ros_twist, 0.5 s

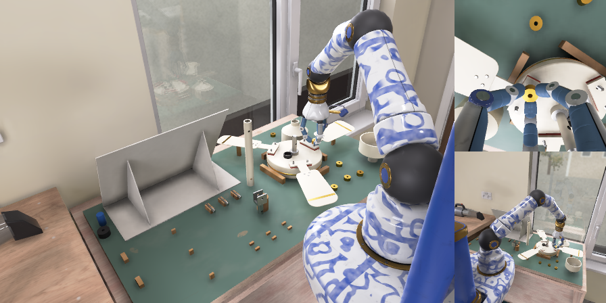R 534 -283 112, -1 0 -100, 0 100 0, 16, tips 0 -16 146, 14 8 146, -13 8 146. Base. Camera -174 554 733, 72 -47 -52, -58 -81 -8

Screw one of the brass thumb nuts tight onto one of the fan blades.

twist: {linear: {x: 0.001, y: 0.000, z: -0.015}, angular: {x: 0.00, y: 0.00, z: 0.00}}
gripper: {position: 0.001}
thumb: {thumb_x: 0.000, thumb_y: 0.000, thumb_z: 0.000}
index: {index_x: 0.000, index_y: 0.000, index_z: 0.000}
middle: {middle_x: 0.000, middle_y: 0.000, middle_z: 0.000}
cmd_vel: {linear: {x: 0.000, y: 0.000}, angular: {z: 0.000}}
